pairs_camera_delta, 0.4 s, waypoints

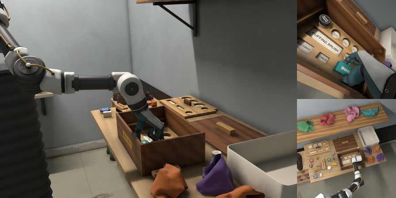R -9 160 1007, -21 96 16, 92 14 36, 33, tips 15 22 124, 25 70 126, 6 70 125, -10 43 56, -22 42 51. Base. Camera 476, -6 -96 -27

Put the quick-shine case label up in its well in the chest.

position x=-1 y=+7 z=+0 rotation rx=+0.2 ry=+0.0 rz=-0.1 grip=-15 thumb thumb_x=+1 thumb_y=+14 thumb_z=-3 index index_x=-1 index_y=-7 index_z=-1 middle middle_x=-1 middle_y=-8 middle_z=-2 ring ring_x=+0 ring_y=+0 ring_z=+0 little little_x=+1 little_y=-1 little_z=+1 | base forward=+0 left=+1 turn_left=+0.0
